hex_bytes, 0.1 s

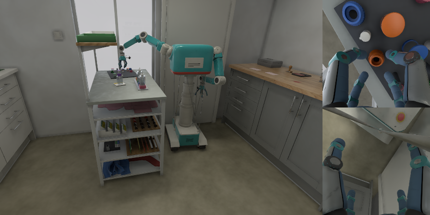R 521 776 2093, 0 100 -1, 8 1 100, 126, tips 0 -73 123, 72 0 123, 0 72 123, -72 0 123. L -450 453 2130, 0 100 -1, 66 0 -75, 48, tips 0 31 123, 30 0 123, 0 -31 123, -31 0 123. Base. Camera 1356, 1 42 91, 100 -2 0

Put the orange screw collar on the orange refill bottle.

8008008008008008000008008008008008008008008008008008008007FA7FE85B8008008009D3800800800800800800800800800800800800800800800
